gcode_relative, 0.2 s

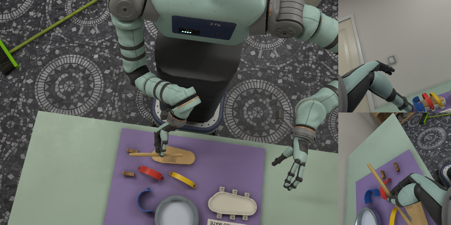R 480 -74 104, 97 6 -25, -17 -59 -79, 0, tips 13 33 104, 15 46 105, 4 44 105. L 506 281 221, 71 -41 -57, -68 -19 -71, 81, tips 13 10 103, 18 -89 104, 3 -89 105. Base. Camera 642 -23 1170, -27 -4 -96, -15 99 0

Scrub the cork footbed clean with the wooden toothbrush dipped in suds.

T1 G91 G1 X6.0 Y38.0 Z-4.2
T1 M100 (thumb) -0.9 0.0 -0.4
